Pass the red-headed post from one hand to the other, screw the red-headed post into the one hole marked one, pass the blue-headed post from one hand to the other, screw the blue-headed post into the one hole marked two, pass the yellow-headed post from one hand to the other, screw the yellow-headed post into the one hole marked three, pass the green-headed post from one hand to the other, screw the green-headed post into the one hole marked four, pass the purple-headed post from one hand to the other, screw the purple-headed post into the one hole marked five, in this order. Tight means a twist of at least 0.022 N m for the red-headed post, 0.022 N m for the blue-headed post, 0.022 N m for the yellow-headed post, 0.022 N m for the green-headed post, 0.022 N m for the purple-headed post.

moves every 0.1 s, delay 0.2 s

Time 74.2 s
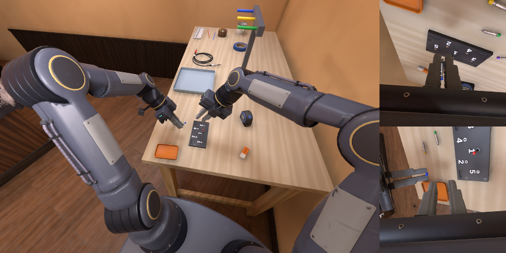C552 R506621358452587513584550479016e567547282 L487636360558579481506519598005e434542311

R480508504 L509497501508508491500
R485506503 L507498500506505494500
L504498499503502497500
R499500499
hold
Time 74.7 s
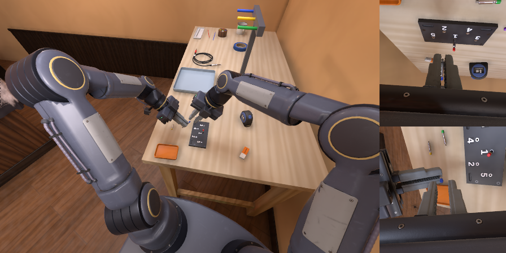C552 R498625359452587513584550479016e562549286 L492635361568571483524501597005e432544313

hold
R498504499500500500500
R495509500
R494511500
R495511500500500499500
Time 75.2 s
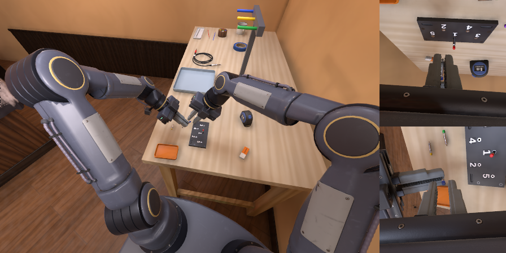C552 R497626360452587513584550479016e562550287 L492635361569570483524500597005e432544313

R496509500
R498504500500500500500
R499501499
R500500499
R500500499500500500484
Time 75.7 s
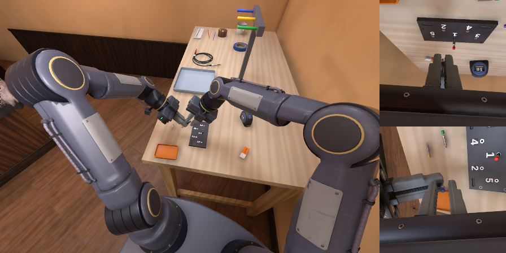C552 R495631360452587512584549478016e560552289 L492635361569570483524500597005e432544313

hold
hold
hold
hold
hold
hold
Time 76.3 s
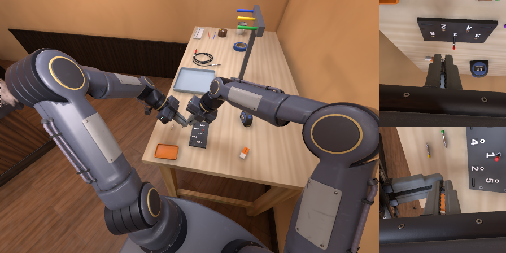C552 R495631360452587512584549478006e559552290 L492635361569570483524500597005e432544313

hold
L500500499500500500531
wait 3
L501499498
hold
R503500498499500497500 L497495500
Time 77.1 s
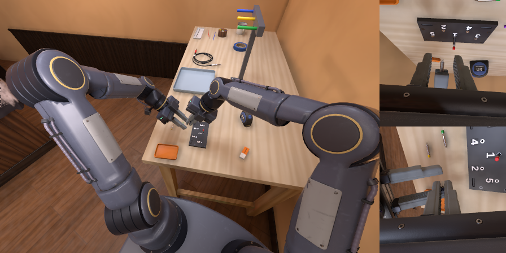C552 R495631360452587512584549478005e559552290 L492635361569570483524500597036e432545313

R506503497498500491500 L489489502
R508506497497500487500 L480487504500500501500
R509506497496500485500 L474488506
R511506496496500484500 L476490506
R511506496496500483500 L480494504
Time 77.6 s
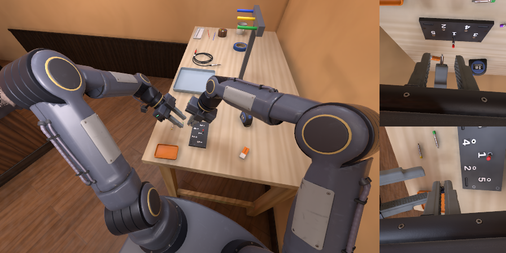C552 R496633360462592510589539477005e554552290 L487632362569571483524500597036e431544311

R511506497496500483500 L488497501
R510507497496500485500 L496498500
R509511497497500488500
R506516497498500492500
R503517498499500495500
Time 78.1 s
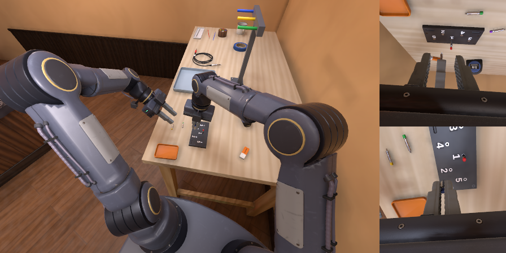C552 R502637359492600502597509475005e542554291 L479629364569571483524500597036e430543310

R501514498
R501509498
R501503499
hold
R500499499
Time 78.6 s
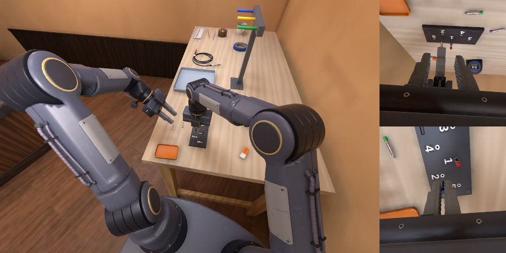C552 R504644358500600500597500475005e538557294 L479629364569571483524500597036e430543310

hold
R500502499
R500508499
R500511499
R500509499
R500507499
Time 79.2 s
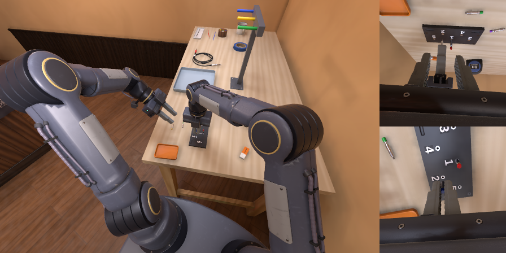C552 R504646358500600500597500475005e538558294 L479629364569571483524500597036e430543310

R501505499
R501503499
R500501499
R500501499
hold
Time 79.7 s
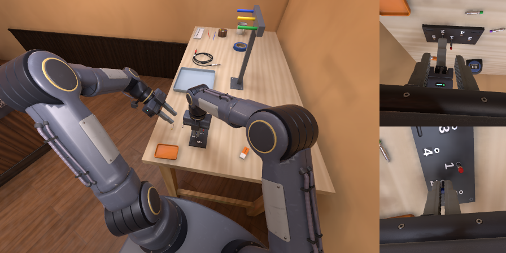C552 R504650358500600500597500475005e538559295 L479629364569571483524500597036e430543310

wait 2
R500501499500521501500 L483496503501501501500
R500501499500542501500 L467494508502502502500
R500501499500550500500 L468495509506504503500
R500501499500551500500 L478497508510507504500
R500501499501551500500 L485498506513509506500
R500501499500551500500 L489499506514510507500
